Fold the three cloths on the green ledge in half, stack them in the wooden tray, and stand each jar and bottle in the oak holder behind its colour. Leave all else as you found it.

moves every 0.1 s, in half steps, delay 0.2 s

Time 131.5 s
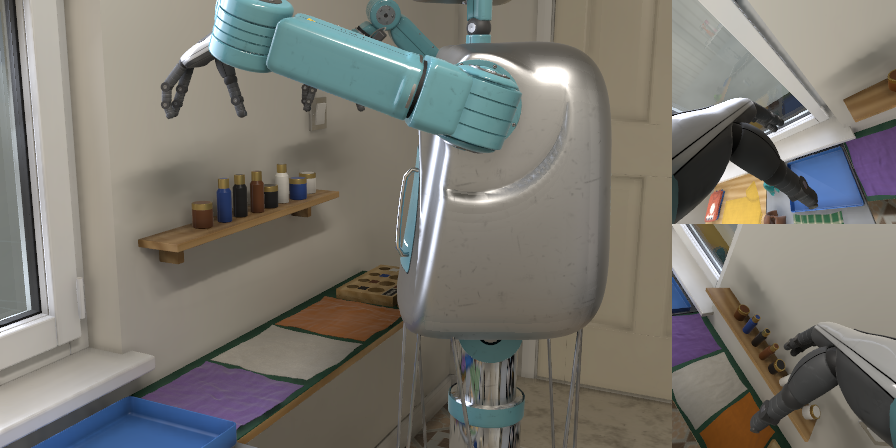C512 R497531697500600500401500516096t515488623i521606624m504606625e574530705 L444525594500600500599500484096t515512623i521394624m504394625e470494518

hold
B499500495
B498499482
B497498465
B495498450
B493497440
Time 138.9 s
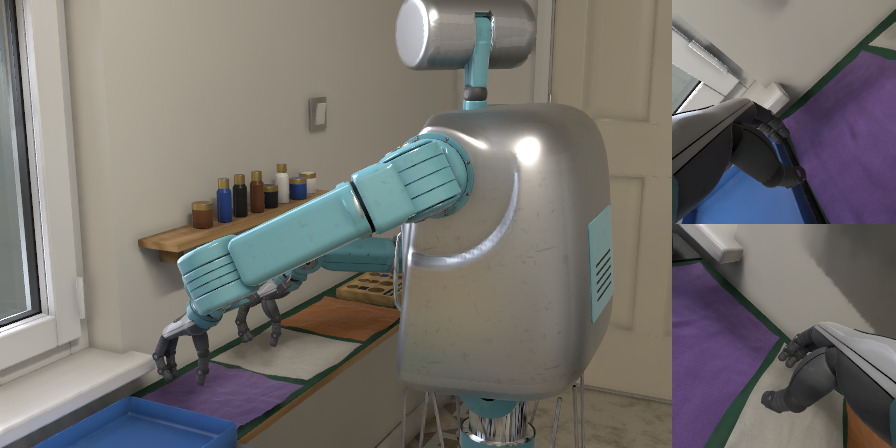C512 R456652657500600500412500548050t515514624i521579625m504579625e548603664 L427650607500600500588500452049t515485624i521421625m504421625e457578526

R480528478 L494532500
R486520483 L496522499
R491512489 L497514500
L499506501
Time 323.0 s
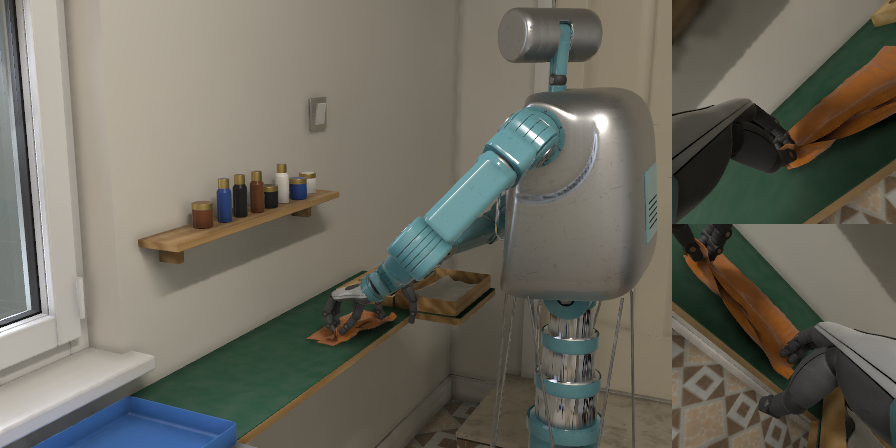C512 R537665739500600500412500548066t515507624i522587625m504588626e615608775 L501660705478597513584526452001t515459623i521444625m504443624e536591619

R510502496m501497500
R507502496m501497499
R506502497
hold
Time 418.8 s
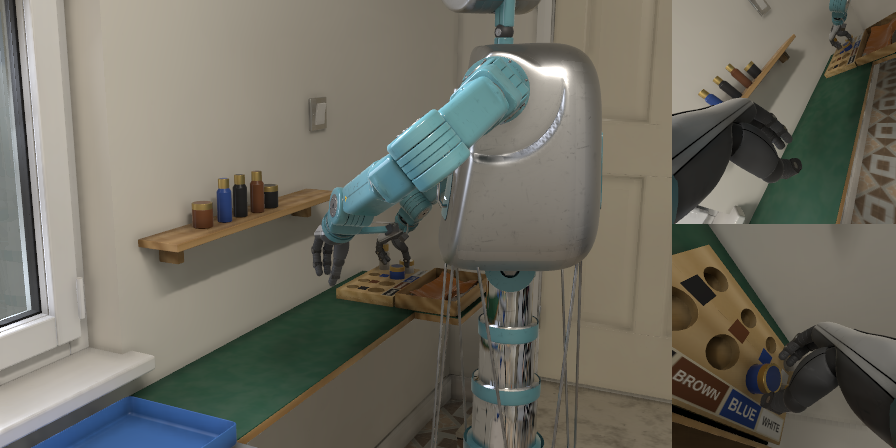C512 R541647816524592530422500562056t515511625i521582625m504582625e605554792 L494608637490597524536526410026t515473624i521433625m504432625e531536544

R464462428500476500500
R461468420500472500500
R459470419500470500500
R461470417499472501500
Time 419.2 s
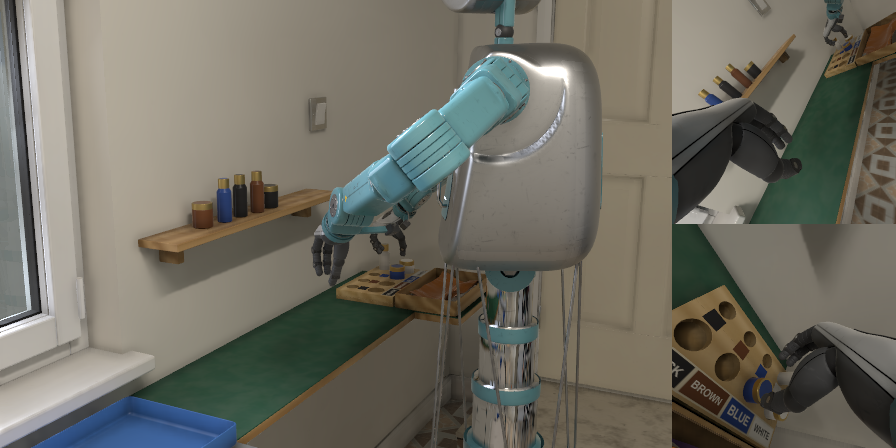C512 R535638804519592533413500550056t515511625i521582625m504582625e605551793 L494608637490597524536526410026t515473624i521433625m504432625e531536544

R461468417499472501500
R461468420500472500500
R461468420500470500500e477514495
R459468419500470500500
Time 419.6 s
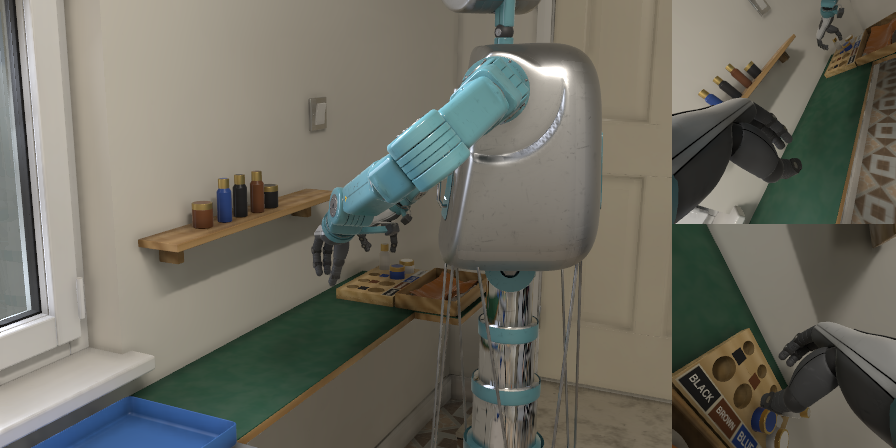C512 R526631786511593536405500530056t515511625i521582625m504582625e603554792 L494608637490597524536526410026t515473624i521433625m504432625e530536544

R459468419500470500500
R459470419499472499500
R461470420499472499500
R461470420500472500500
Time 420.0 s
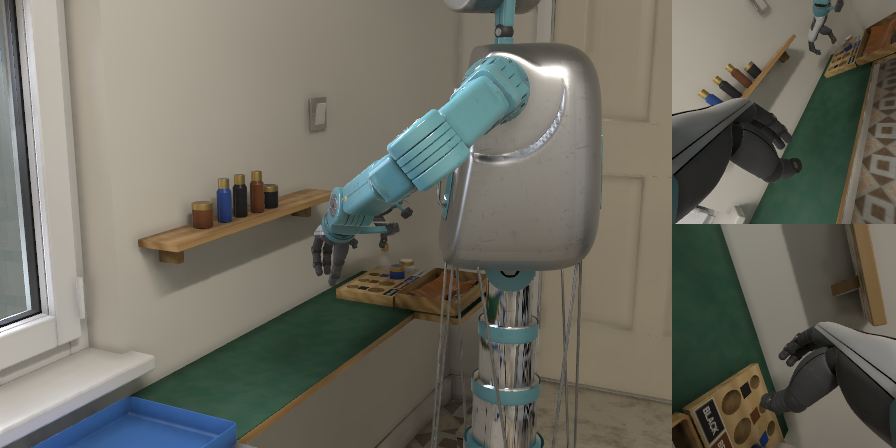C512 R518624769503592538400500508056t515511625i521582625m504582625e597559790 L494608637490597524536526410026t515473624i521433625m504432625e530536544

R461468420500472500500
R458466420499472501500
R458466420500472500500e445518480
R458464423500474500500
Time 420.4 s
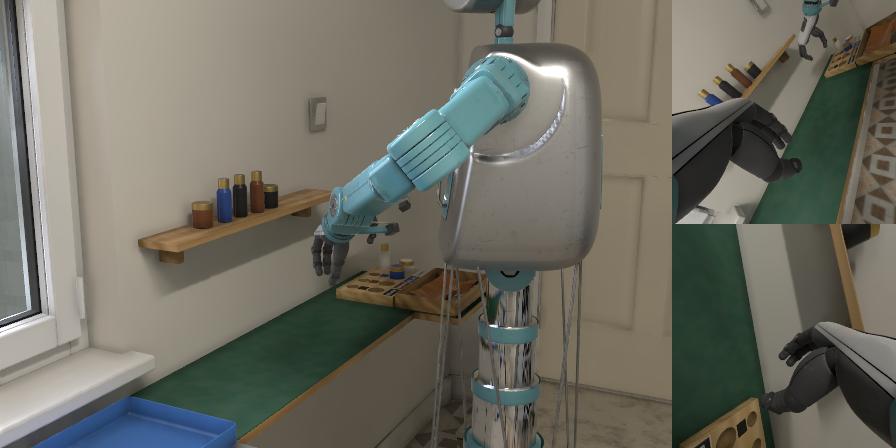C512 R509617752495592538401500488056t515511625i521582625m504582625e588565785 L494608637490597524536526410026t515473624i521433625m504432625e530536544

R459462424500474500500
R461462423499474499500
R461460423499472499500
R461458426499472501500
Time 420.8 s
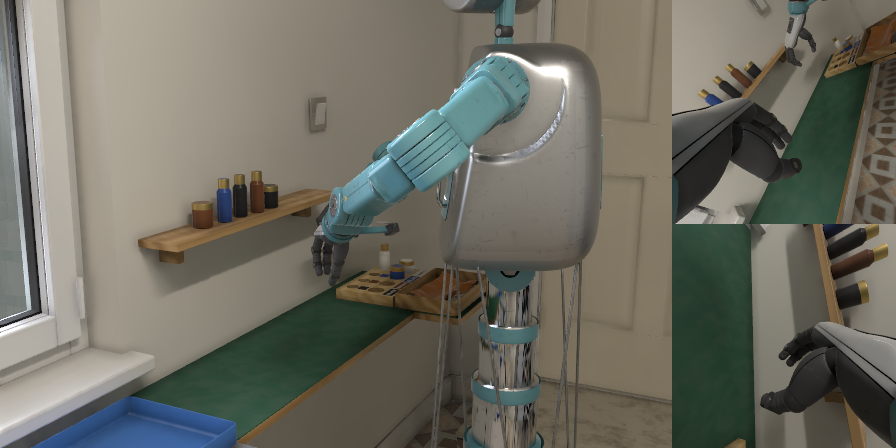C512 R500609735488592536405500468056t515511625i521582625m504582625e575568779 L494608637490597524536526410026t515473624i521433625m504432625e530536544

R461458426499474501500
R461456426500476500500
R459454427500478500500
R458452428500482500500
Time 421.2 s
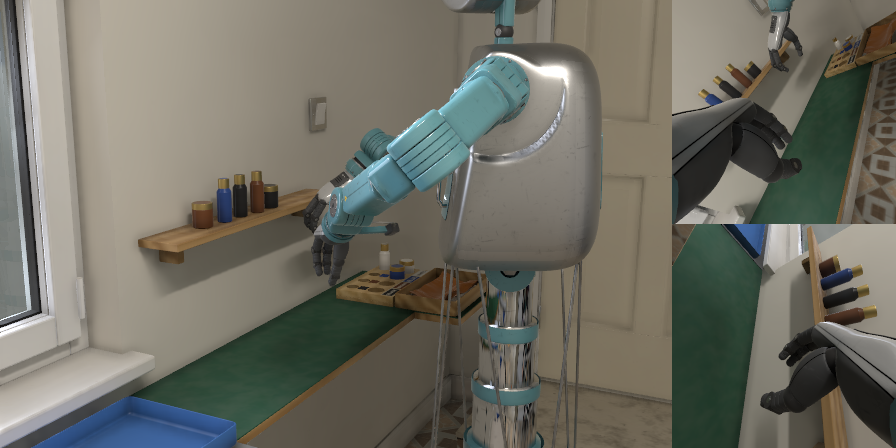C512 R491600718481593533413500450056t515511625i521582625m504582625e561569771 L494608637490597524536526410026t515473624i521433625m504432625e530536544

R457450430500486500500e429480453
R457448433e430474449
R455448434
R457444436
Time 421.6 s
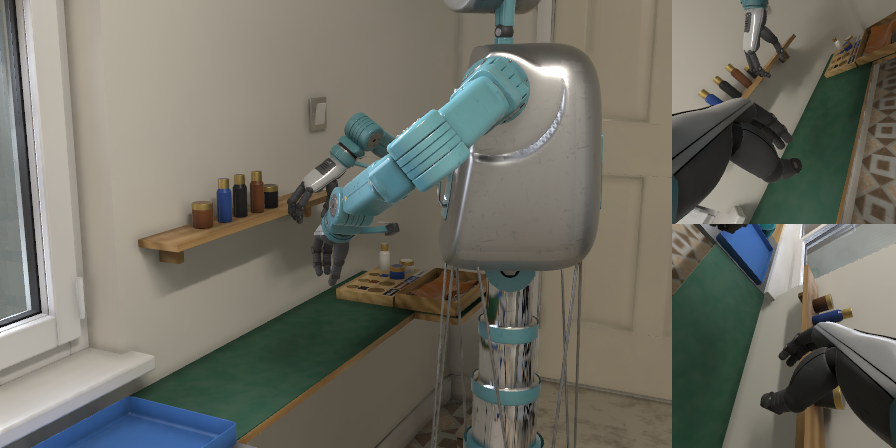C512 R482590703478592531420501440056t515511625i521582625m504582625e546565761 L494608637490597524536526410026t515473624i521433625m504432625e531536544

R459442436
R458440437
R457440438
R453438446499502501500
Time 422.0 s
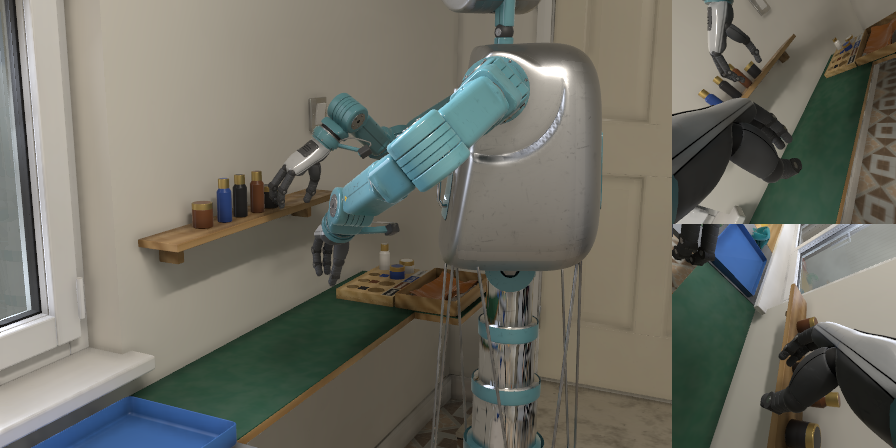C512 R473578689478593531420501440056t515511625i521582625m504582625e533558746 L494608637490597524536526410026t515473624i521433625m504432625e530536544

R446436456
R435440475e464432462
R428448494e467416485
R427464507e474418495
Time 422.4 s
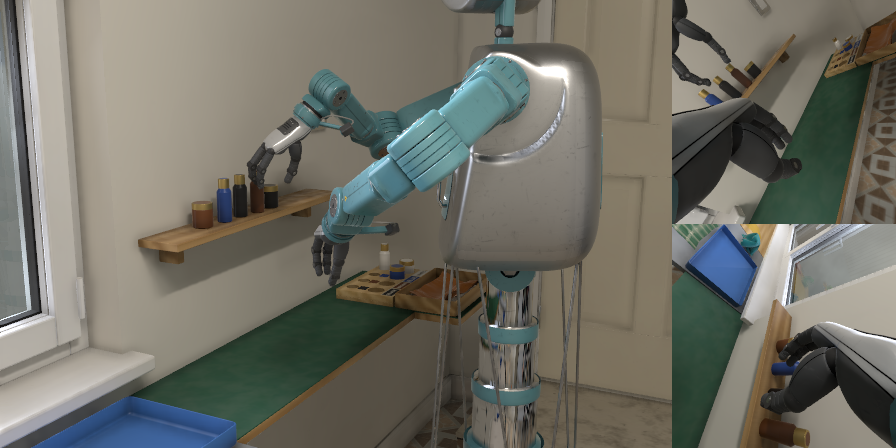C512 R462565678478593531419501441056t515511625i521582625m504582625e525546735 L494608637490597524536526410026t515473624i521433625m504432625e530536544

R431480511e483432495
R442498514e489452495
R452508515e494470494
R465514513e496482496
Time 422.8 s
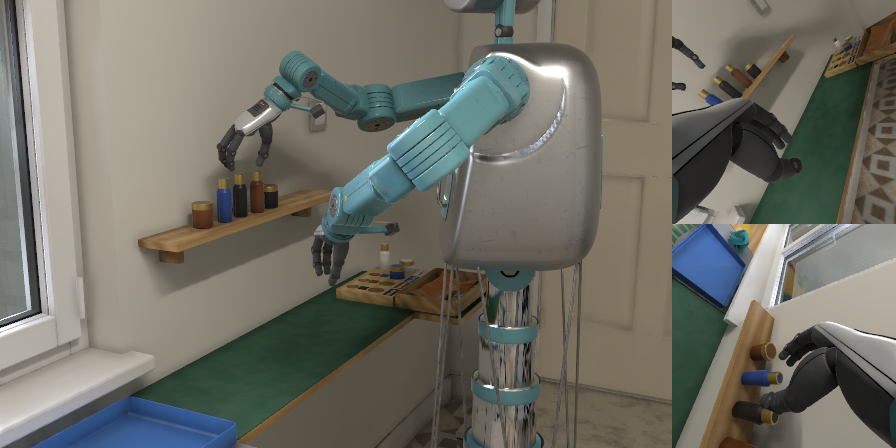C512 R447558679478593531419501441056t515511625i521582625m504582625e521531733 L494608637490597524536526410026t515473624i521433625m504432625e530536544

R476512510e499488499
R489508506
hold
hold
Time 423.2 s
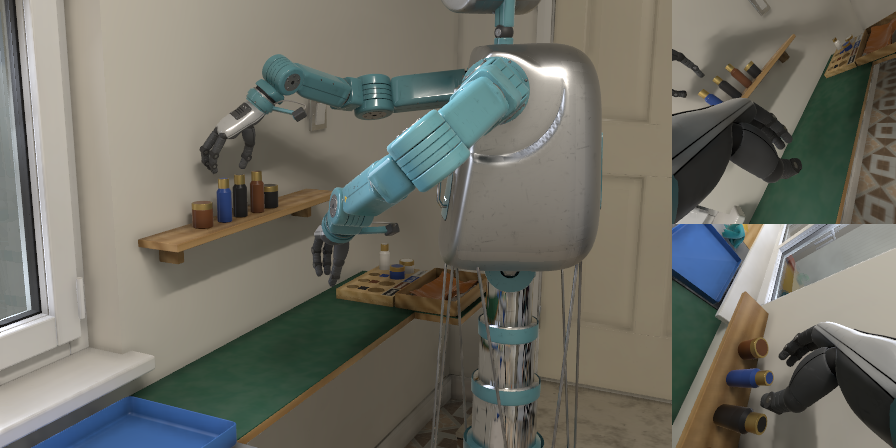C512 R440561682478593531419500441056t515511625i521582625m504582625e520528732 L494608637490597524536526410026t515473624i521433625m504432625e531536544

hold
Rt501504500i500497500m500497500
R500502500t501506500i500495500m500495500
R499506499i500495500m500495500e499492501
R496510499t500505500i500495500m500495500e499488501
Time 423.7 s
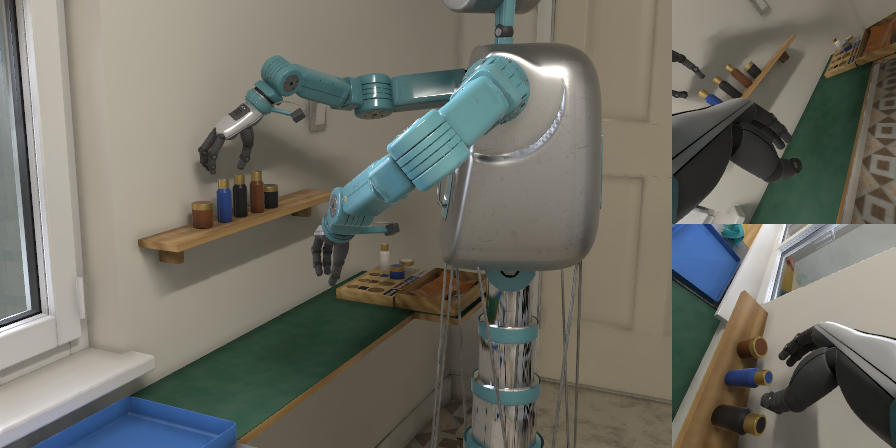C512 R440561682478593530419500441051t515514625i521580625m504580625e520528732 L494608637490597524536526410026t515473624i521433625m504432625e530536544

R497510500t499500500i500499500m500499500
R497510500t500504500i500497500m500498500
R497512500t500502500m500498500
R499512499t500503500e499496499
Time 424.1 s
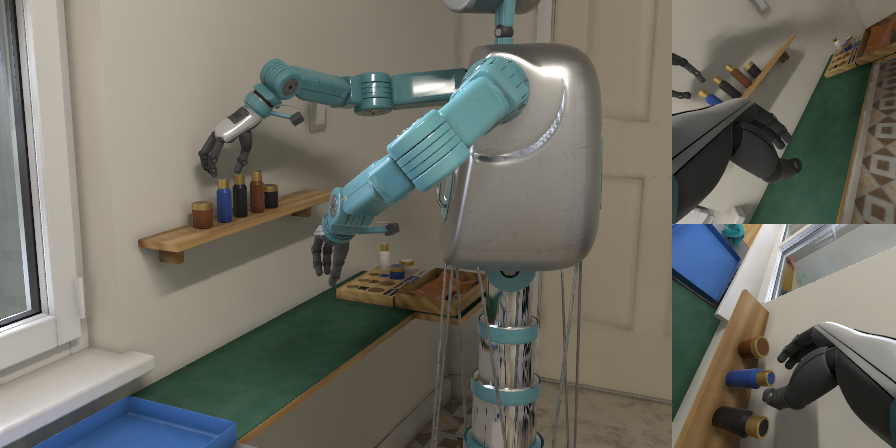C512 R440563682478593530419500441044t515517625i521576625m504576625e520527732 L494608637490597524536526410026t515473624i521433625m504432625e531536544

R499512499t500501500e499492501
R497510500
R499512501
R500512500
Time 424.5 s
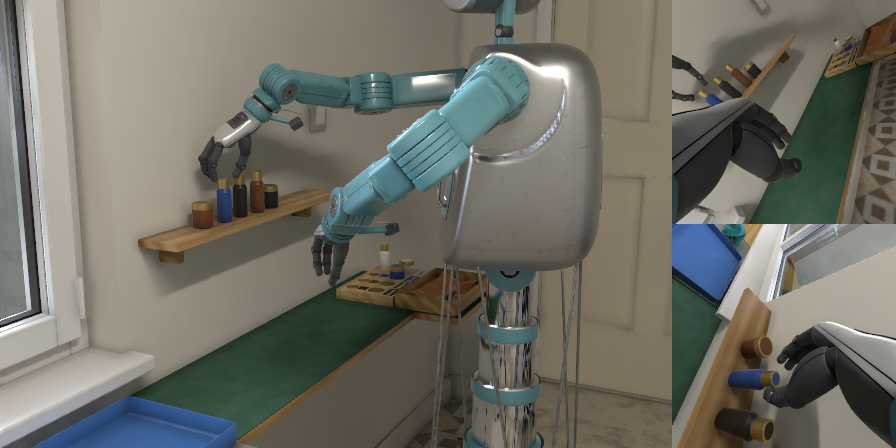C512 R439565681478593530419500441039t515520625i521574625m504574625e520527732 L494608637490597524536526410026t515473624i521433625m504432625e531536544

R499512501e499500499
R497510500e500494500
R497510500e500492500
R500510500e499494501
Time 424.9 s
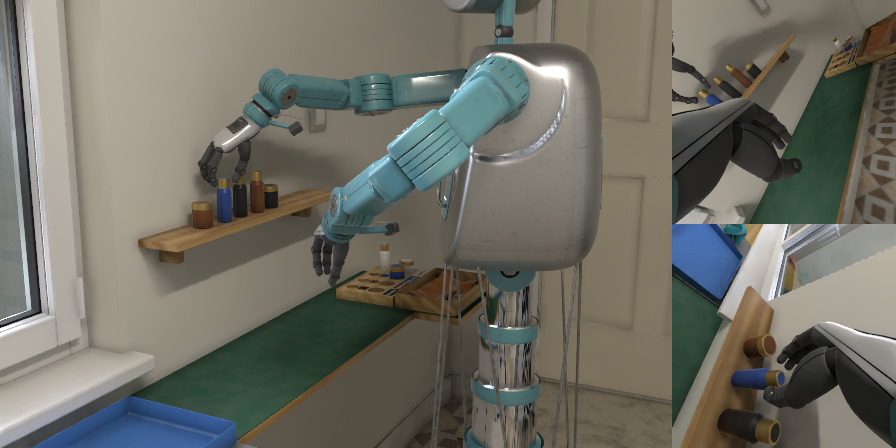C512 R439568682478593531419500441039t515520625i521574625m504574625e520527732 L494608637490597524536526410026t515473624i521433625m504432625e531536544

R500508500e499494501
hold
hold
hold
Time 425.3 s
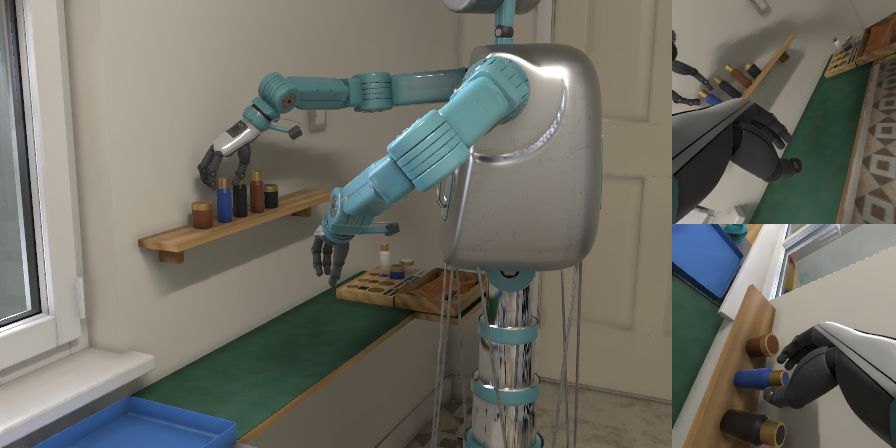C512 R439570682478593530419500441039t515520625i521574625m504574625e520526733 L494608637490597524536526410026t515473624i521433625m504432625e531536544

Rt500505500i500495500m500495500
hold
Rt500505500i500495500m500495500
Rt500505500i500495500m500495500
Rt500505500i500495500m500495500
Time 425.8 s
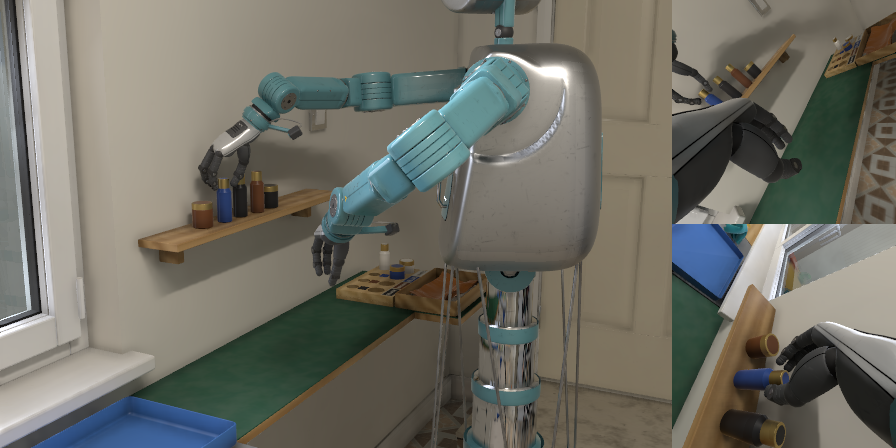C512 R439570681478593530419500441030t515524625i521569625m504570625e520526733 L494608637490597524536526410026t515473624i521433625m504432625e531536544

Rt500505500i500495500m500495500
Rt500505500i500495500m500495500
Rt500505500i500495500m500495500
Rt499500500i500495500m500499500
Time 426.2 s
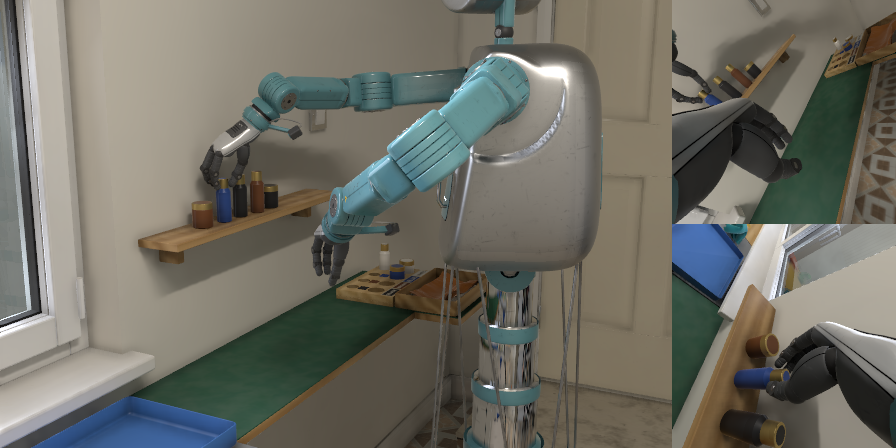C512 R439570681478593530419500441020t516529625i521564625m504564626e520526733 L494608637490597524536526410026t515473624i521433625m504432625e531536544

Ri500494500
Rt500507498i500497499m500497499
Rt501513496i500496498m500496498
Rt501512497i500498498
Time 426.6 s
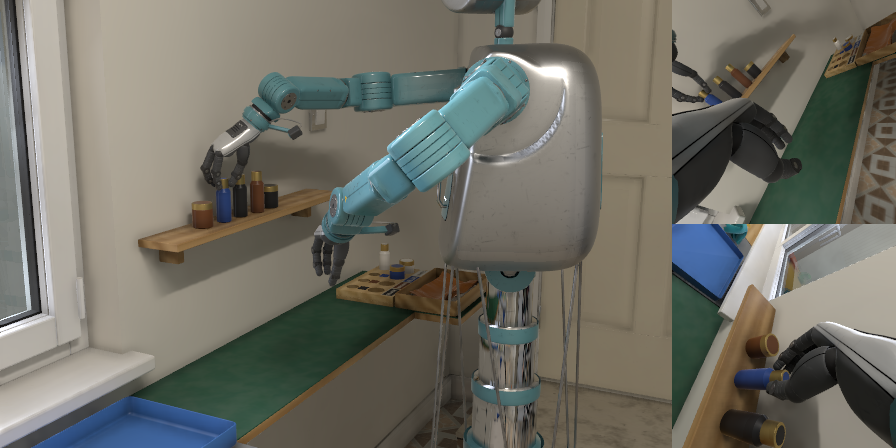C512 R439569681478593530419500441018t515528625i521559626m504563626e520526733 L494608637490597524536526410026t515473624i521433625m504432625e531536544

Rt501511497i500496498
Ri499495498m501495498
hold
hold
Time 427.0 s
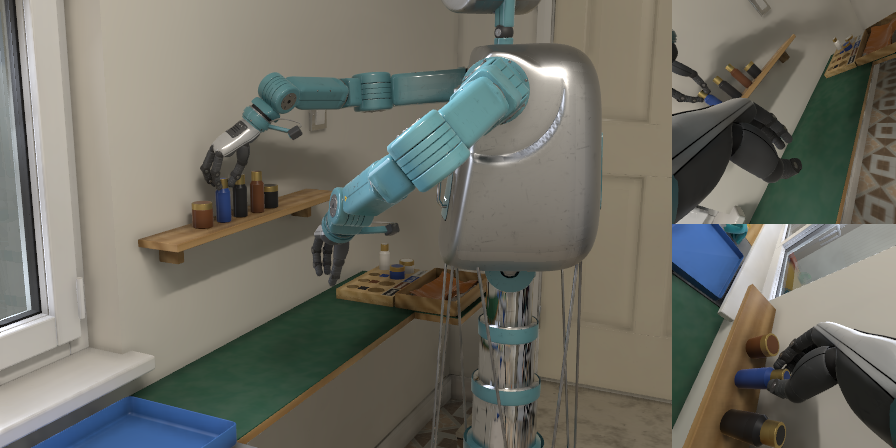C512 R439570681478593530419500441016t515531624i521560625m504563625e520526733 L494608637490597524536526410026t515473624i521433625m504432625e531536544

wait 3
R501490499
R504480499e500480506
R514474494
R528474488
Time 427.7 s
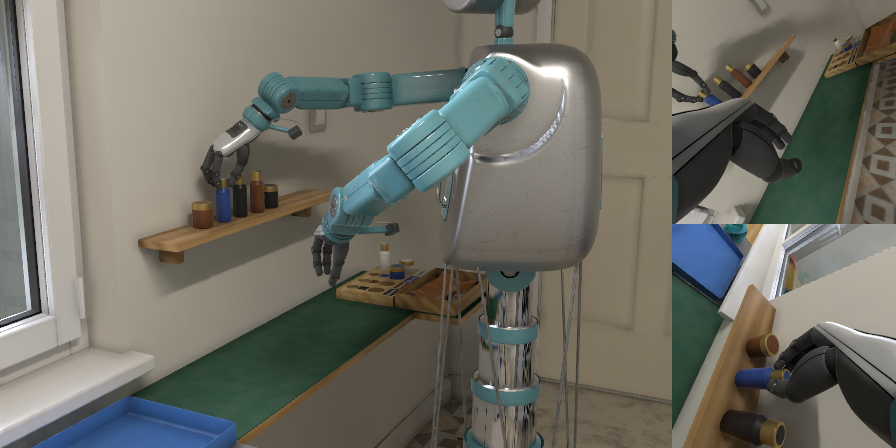C512 R439568681478593530419500441016t515531624i521560625m504563625e520524733 L494608637490597524536526410026t515473624i521433625m504432625e531536544

R546482481
R560492478t501511497i500494498
R576506482t501513497m500494498
R586518486t501514496i500493498
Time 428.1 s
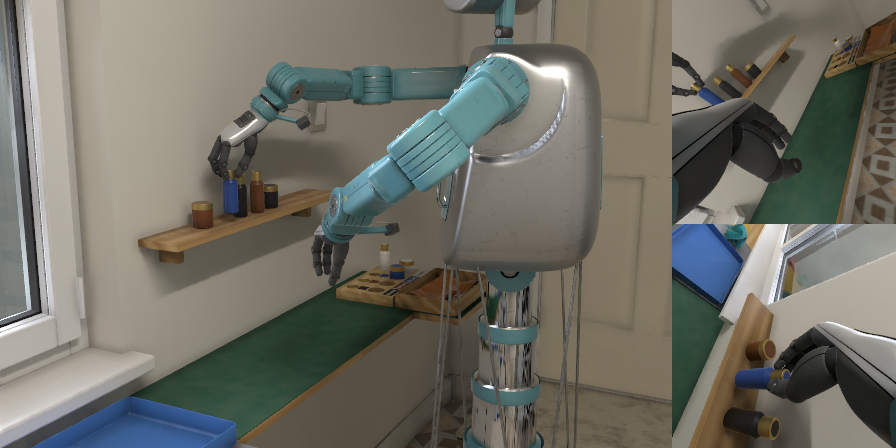C512 R446564678477593530420500441016t515531624i521560625m504563625e520522737 L494608637490597524536526410026t515473624i521433625m504432625e531536544

R588532499499502499500
R582540513m500493498e512516542
R570544537500504500500
R557544556501506499500
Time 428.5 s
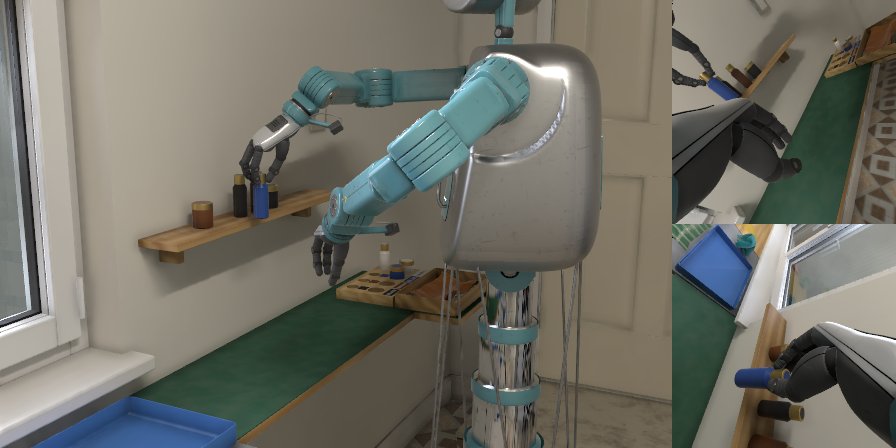C512 R464568677477593530419499441015t516531624i521560625m504563626e522525746 L494608637490597524535526410026t515473624i521433625m504432625e531536544

R550544569501506499500
R545542574500506497500
R542540577500508497500
R539538577500508500500
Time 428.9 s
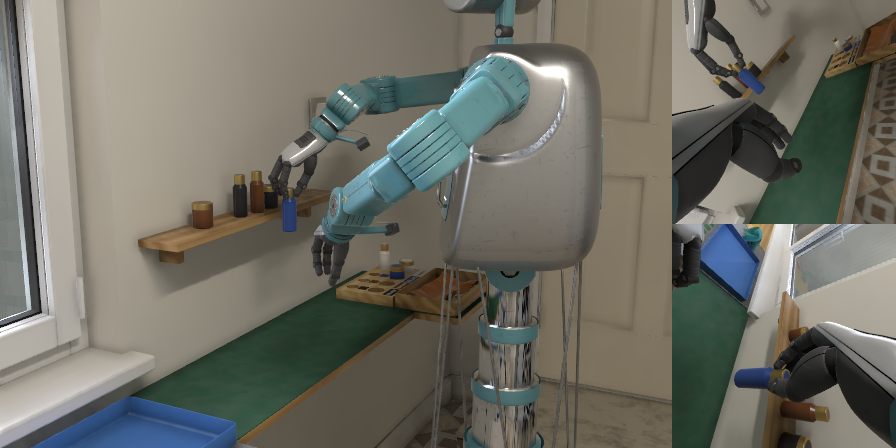C512 R476578689478593531417499444015t516531624i521560625m504563626e529531760 L494608637490597524535526410026t515473624i521433625m504432625e531536544

R539536577500508500500e548512563
R541536579501510499500e550508560
R542536577501510499500e555512556
R545538574500510500500e560518553
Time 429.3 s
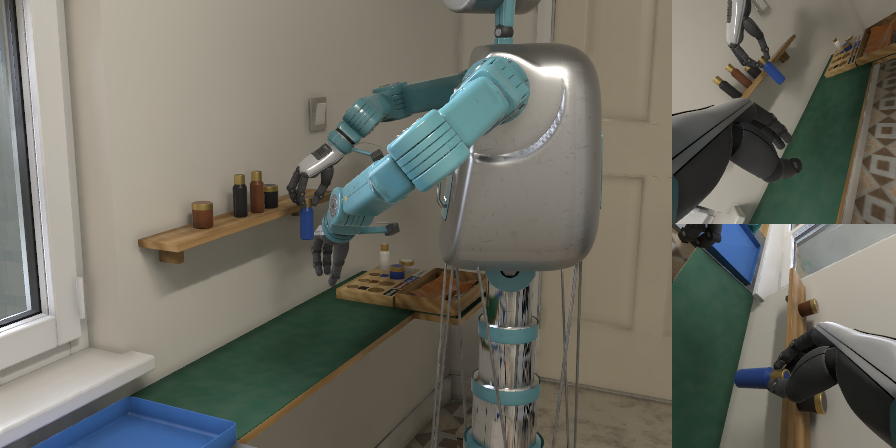C512 R485586706480593532414499449015t516531624i521560625m504563626e539534774 L494608637490597524535526410026t515473624i521433625m504432625e531536544

R548536574500512500500e563514550
R549536573501516499500e563510547
R549534573501518499500e563508542
R549536573501520499500e566508539
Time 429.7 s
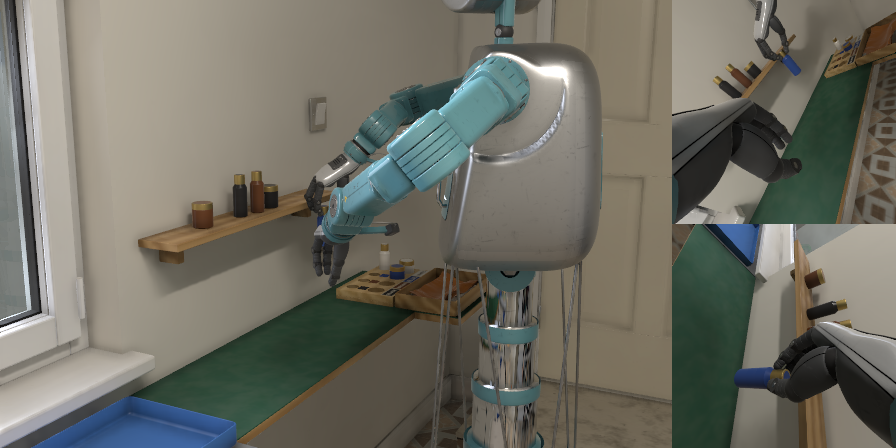C512 R495594722483593534410499457015t516531624i521560625m504563626e553537785 L494608637490597524536526410026t515473624i521433625m504432625e530536544

R549534573500522500500e568506536
R551534574500522500500e570502532
R548532574500522500500
R545532577501524499500
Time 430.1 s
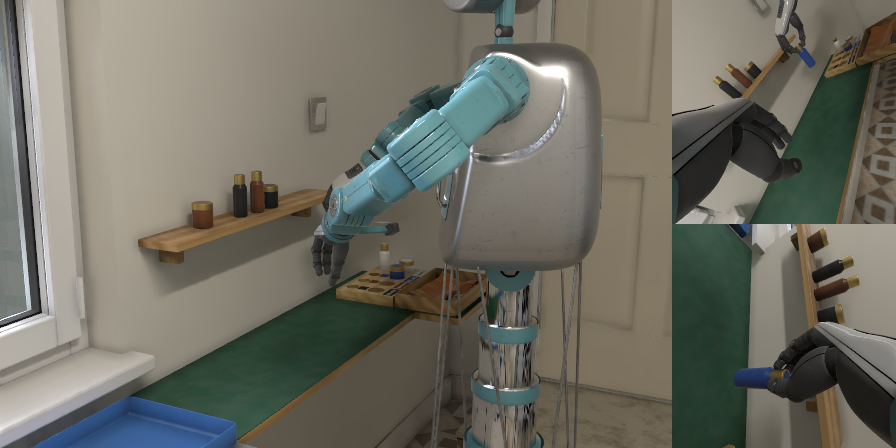C512 R506601738489593536404500471015t516531624i521560625m504563626e567538793 L494608637490597524536526410026t515473624i521433625m504432625e530536544

R544532579501526499500
R539532580500526500500
R534530583501528501500
R528528586503528500500
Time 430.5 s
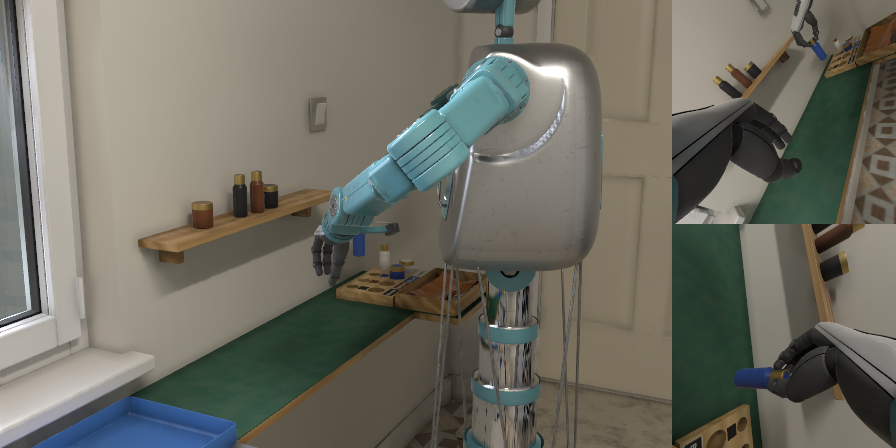C512 R516608755496593537401500489015t516531624i521560625m504563626e582537798 L494608637490597524536526410026t515473624i521433625m504432625e531536544

R524528587500526500500
R518526590500526500500
R514522592500528500500
R511518592500528500500
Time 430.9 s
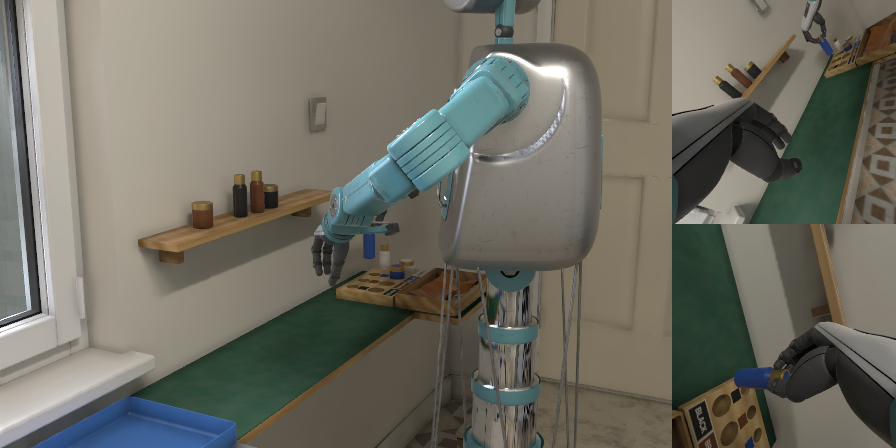C512 R522614773503593538400500509015t516531624i521560625m504563626e591535800 L494608637490597524536526410026t515473624i521433625m504432625e530536544

R510518593500528500500e513482504
R508518595501528499500m501492497
R506516595501530499500
R507520593500530500500
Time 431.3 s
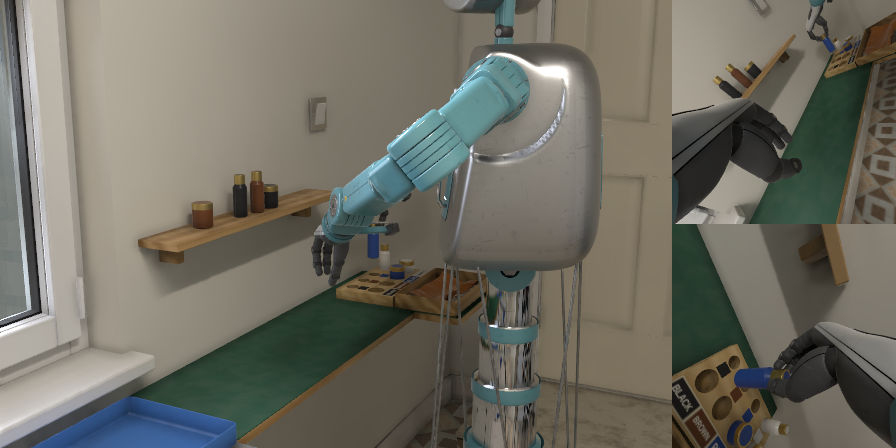C512 R524619793511593536404500529015t516531624i521560625m504563626e594532800 L494608637490597524536526410026t515473624i521433625m504432625e531536544

R508528592501530501500
R505534586501532501500
R502538572500530500500
R502542558500524500500
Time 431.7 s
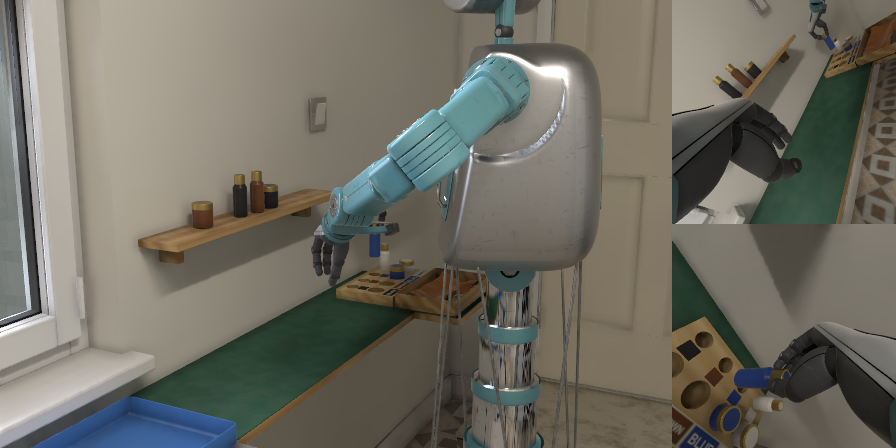C512 R526624813519592533413500550015t516531624i521560625m504563626e593533800 L494608637490597524535526410026t515473624i521433625m504432625e531536544

R502544538501514501500
R502542521501508501500
R502534510
R501526504501500499500
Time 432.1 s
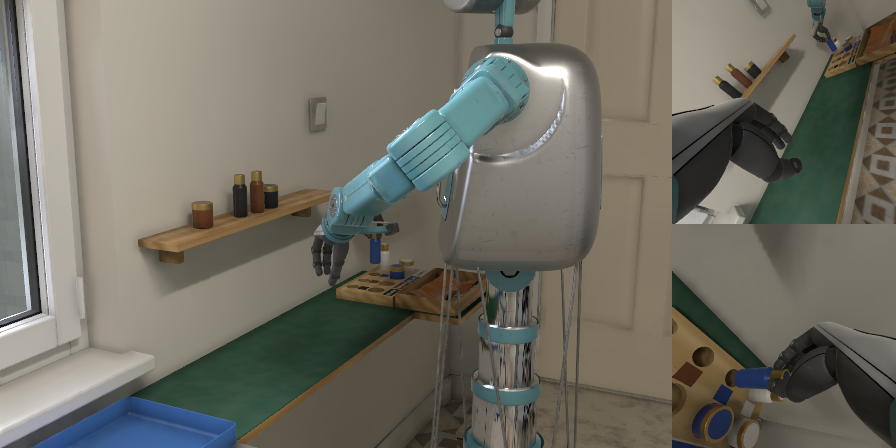C512 R527633824524593530422500562015t516531624i521560625m504563626e587539798 L494608637490597524536526410026t515473624i521433625m504432625e531536544

hold
R501504499
hold
hold
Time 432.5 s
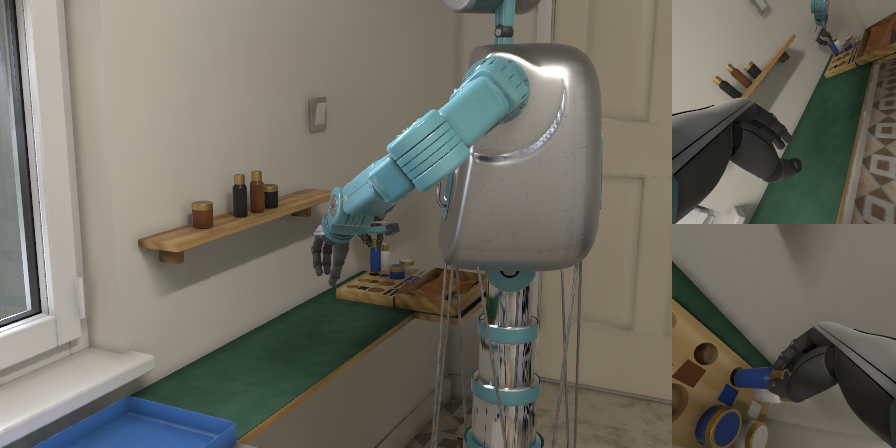C512 R527638825524592530422500563015t516531624i521560625m504563626e586541798 L494608637490597524536526410026t515473624i521433625m504432625e531536544

hold
R499500501
R497502503
R496504501
R496504499
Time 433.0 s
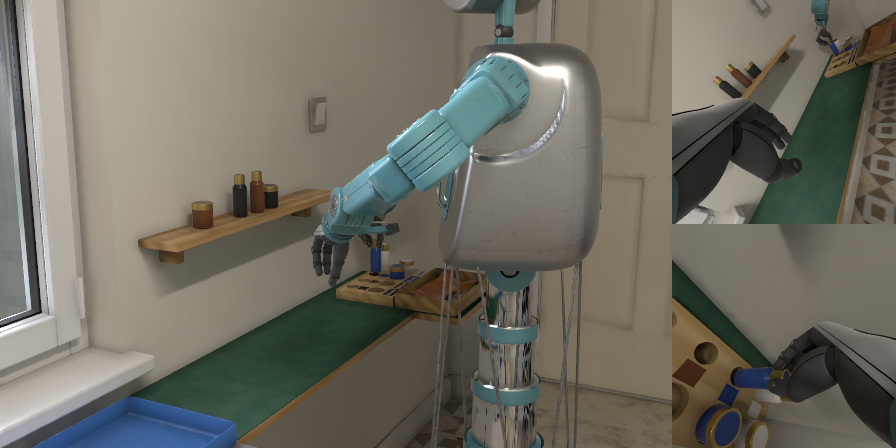C512 R527638825524592530422500563015t516531624i521560625m504563626e585541797 L494608637490597524536526410026t515473624i521433625m504432625e531536544

R497504500
R499506501
R500508500
R500508500
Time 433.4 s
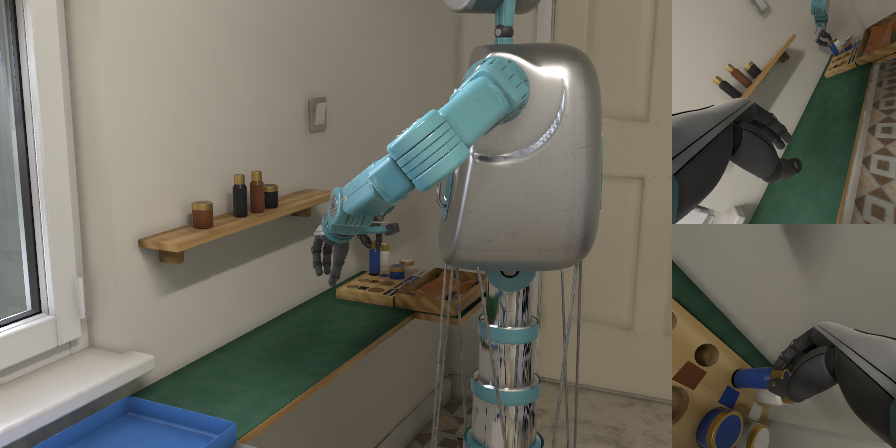C512 R526639825524592530422500563015t516531624i521560625m504563626e585542797 L494608637490597524536526410026t515473624i521433625m504432625e531536544

R500508500t500513496m500492496
R500508500
R500510500
R500512500
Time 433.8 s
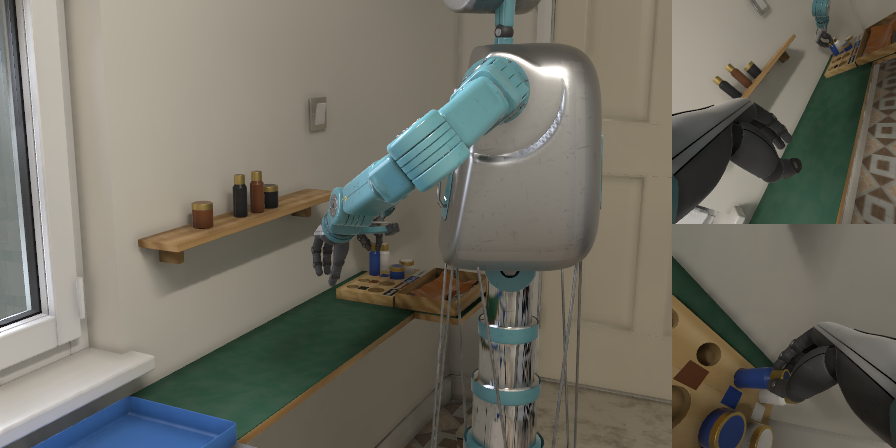C512 R526641825524592530422500563015t516531624i521560625m504563625e584543797 L494608637490597524536526410026t515473624i521433625m504432625e531536544

R500512500
R500510500
R500510500
R500508500
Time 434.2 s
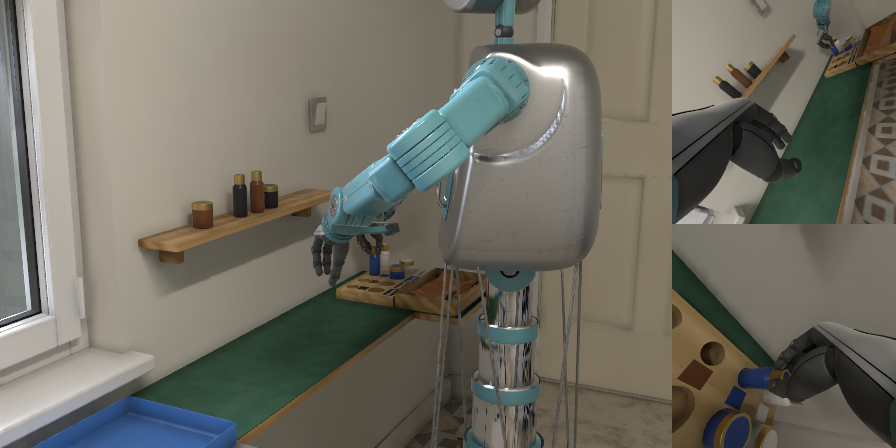C512 R526644825524592530422500563015t516531624i521560625m504562625e583544796 L494608637490597524536526410026t515473624i521433625m504432625e531536544

R499506499
R500506500
hold
R500500500
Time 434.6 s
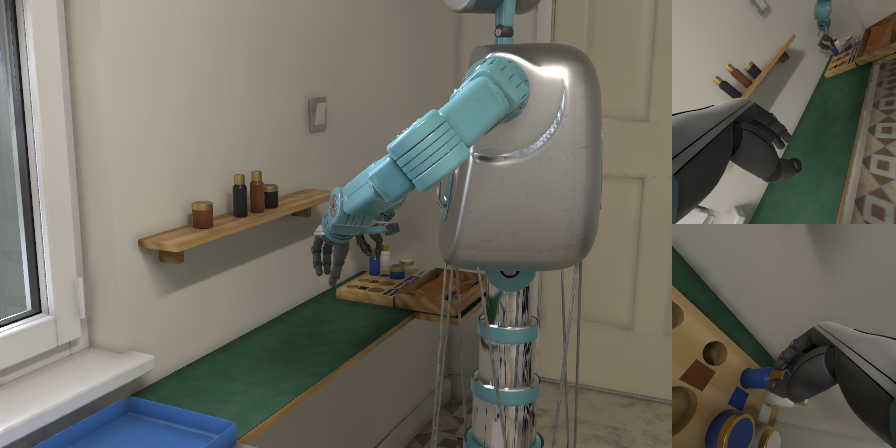C512 R526645825524592530422500563015t516531624i521560625m504562625e582545795 L494608637490597524536526410026t515473624i521433625m504432625e531536544

hold
hold
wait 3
Rt500512497m501493497
Rt500506499i500497499m501497499
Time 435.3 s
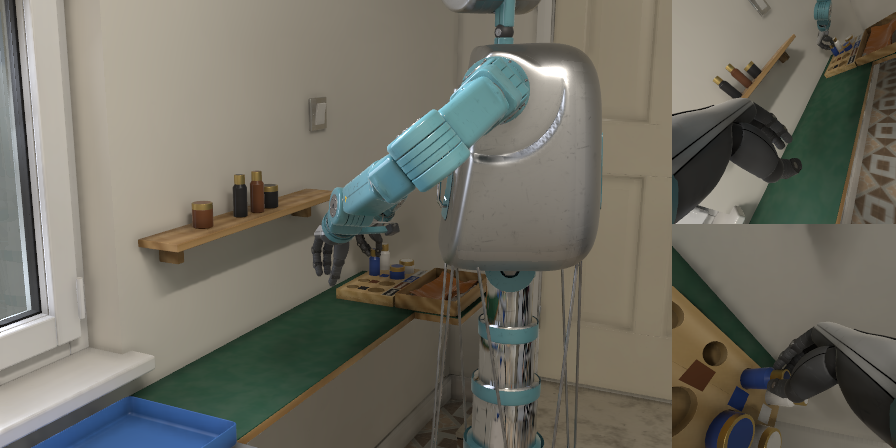C512 R526645825524592530422500563015t516531624i521560625m504563625e582545795 L494608637490597524536526410026t515473624i521433625m504432625e531536544

Rt500499500i500501500m499500500
R501502499m500501500
Rt500499500i500502500m500502500
Rt500498500i500502500m500502500
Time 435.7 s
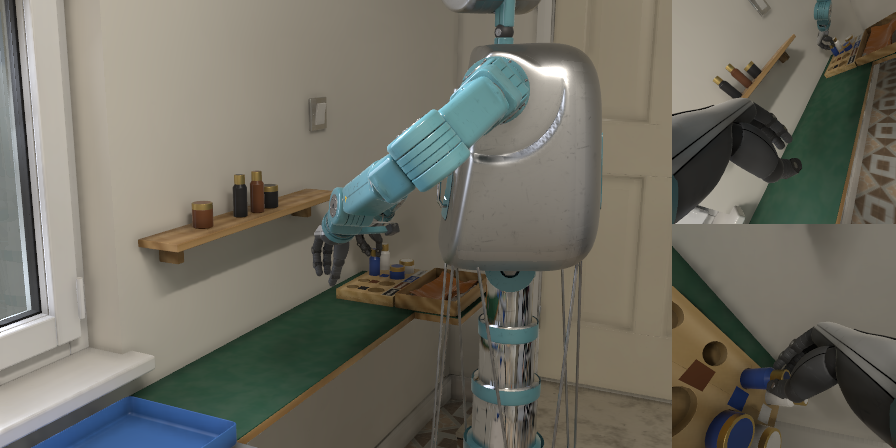C512 R526645825524592530422500563018t516529625i521561625m503564625e582545795 L494608637490597524536526410026t515473624i521433625m504432625e531536544

Rt500497500i500504500m500503500
Rt500491500i500510501m500509500
Rt500493500
Ri500507500m500505500
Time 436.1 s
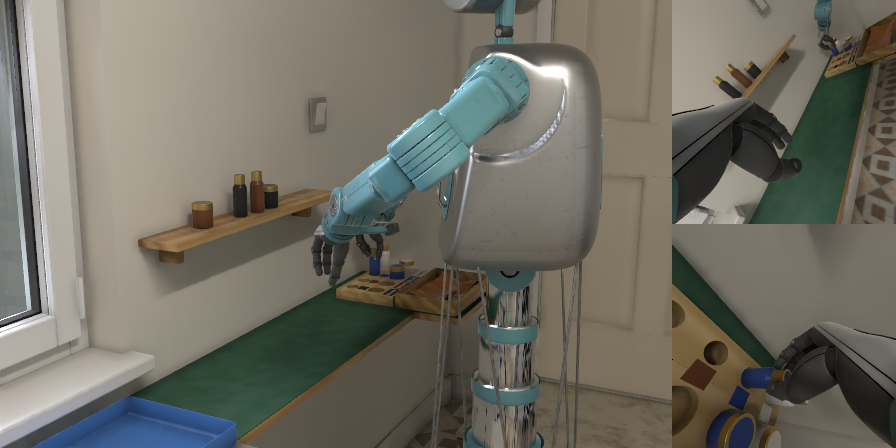C512 R526645825524592530422500563026t515526625i522565625m503568625e582545795 L494608637490597524536526410026t515473624i521433625m504432625e531536544

hold
hold
hold
hold
Rm501500500
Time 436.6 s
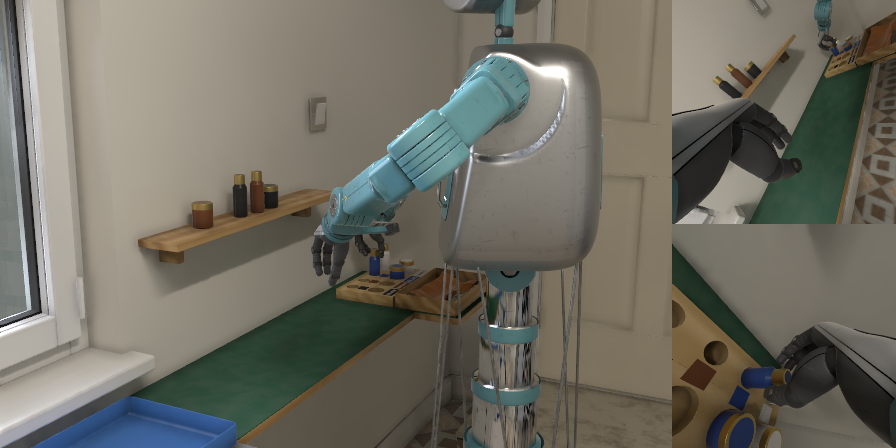C512 R526645825524592530422500563037t515521625i522572625m504573625e582545795 L494608637490597524536526410026t515473624i521433625m504432625e531536544

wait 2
R500488500t500497500i500503500m500503500
R500474500t500492500i500508500m500508500
R500460500t500490500i500510500m500510500
R499454496501498499500
R497462472504488499500
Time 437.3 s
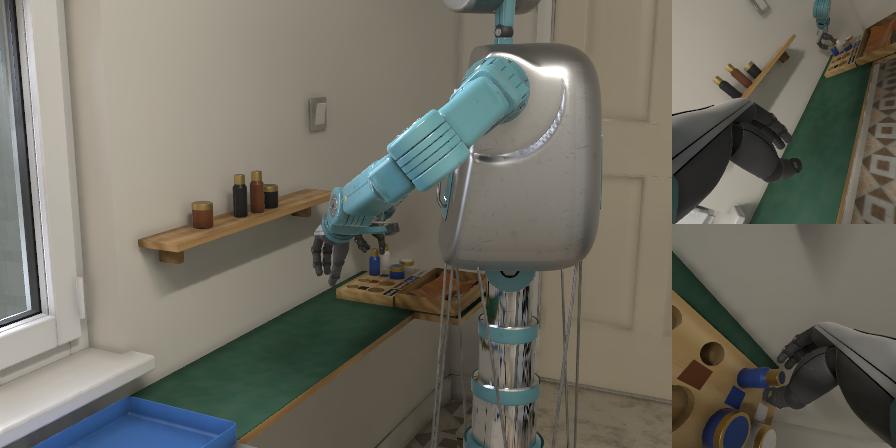C512 R526640825524592530422500563049t515515625i522579625m504579625e585542797 L494608637490597524536526410026t515473624i521433625m504432625e531536544

R496474446507478496500
R495484428508470494500
R492492417510466493500
R492494411510464496500
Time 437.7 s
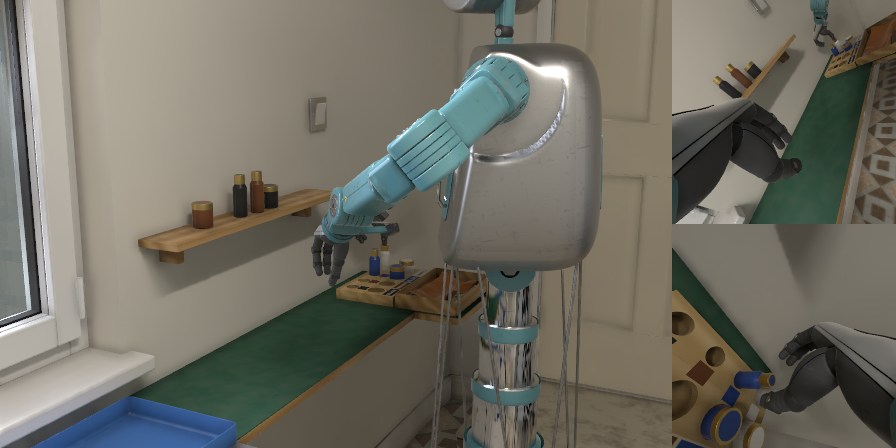C512 R525633815521590537414499551057t515511625i522583625m504583625e588540798 L494608637490597524536526410026t515473624i521433625m504432625e531536544

R490494410508464497500e491506497
R492490411506464497500e489502497
R487486412503462497500
R487484415501462499500
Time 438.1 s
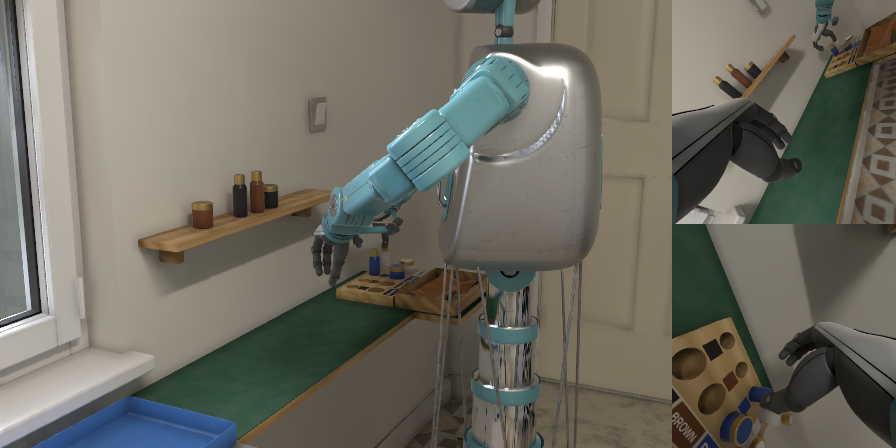C512 R523632796512587548404499526057t515511625i522583625m504583625e587541798 L494608637490597524536526410026t515473624i521433625m504432625e530536544

R485480418501462499500
R480478420500462500500
R478476423500462500500
R476474424499464499500
